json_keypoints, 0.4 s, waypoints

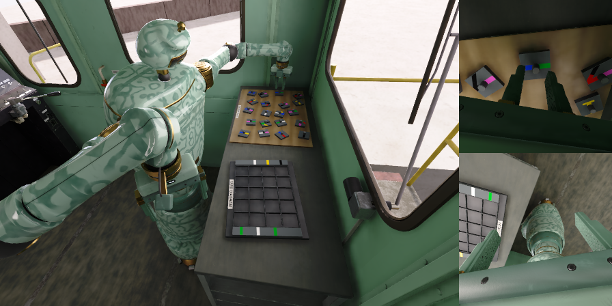R 363 -340 251, 0 1 -100, -64 -77 -1, 110. L 366 664 56, 2 -1 -100, 100 -7 2, 31. Base. Camera 595 -532 662, -32 65 -69, 91 40 -5
{"right": {"points": [363.4, -341.5, 370.7, 404.6, -290.3, 251.1, 321.5, -390.2, 250.3]}, "left": {"points": [364.3, 665.4, 176.3, 391.5, 662.5, 56.8, 341.1, 666.0, 55.9]}, "base": [0.0, 0.0, 0.000]}

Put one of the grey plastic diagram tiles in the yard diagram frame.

{"right": {"points": [363.5, -341.5, 370.6, 404.7, -290.3, 251.0, 321.6, -390.3, 250.3]}, "left": {"points": [365.4, 663.9, 154.7, 392.7, 661.1, 35.1, 342.3, 664.6, 34.2]}, "base": [0.2, 0.0, 0.000]}
